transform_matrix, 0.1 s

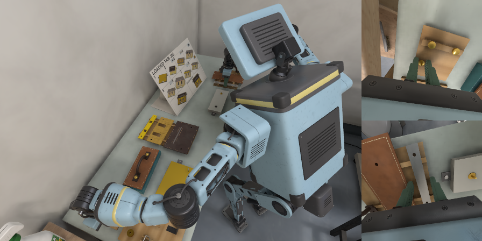R 545 -159 28, 0 0 -100, -60 80 0, 38. L 168 799 27, 0 -1 -100, 58 -81 0, 17. Base. Camera -219 667 877, 58 -34 -74, -55 -83 -4
right matrix: -0.803 -0.596 -0.002 0.545 -0.596 0.803 -0.003 -0.159 0.004 -0.001 -1.000 0.028; gripper: 0.038
left matrix: 0.814 0.581 -0.002 0.168 0.580 -0.814 -0.007 0.799 -0.006 0.005 -1.000 0.027; gripper: 0.017
base: 0.000 0.000 0.000

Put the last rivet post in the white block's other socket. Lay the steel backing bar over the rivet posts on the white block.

right gripper: 0.000
left matrix: 0.814 0.580 -0.002 0.168 0.580 -0.814 -0.007 0.799 -0.006 0.005 -1.000 0.027; gripper: 0.000
